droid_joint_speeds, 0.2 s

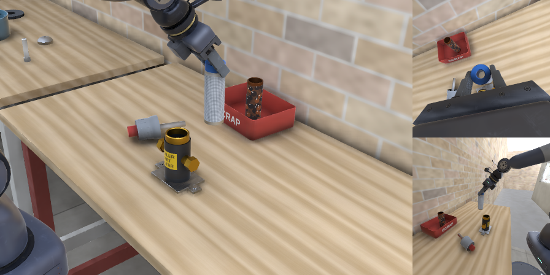R joints 21 10 96 2 36 -1, 517 -171 1117, 59 -21 -78, -35 -94 -1, 41. Torso joints 490. Base. Camera -315 -719 1509, 72 49 -49, 57 -82 2

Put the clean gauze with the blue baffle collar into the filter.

[-0.24, -0.41, 0.47, -0.05, -0.03, 0.05, 0.72, 0.000, 0.000, 0.000, 0.00]
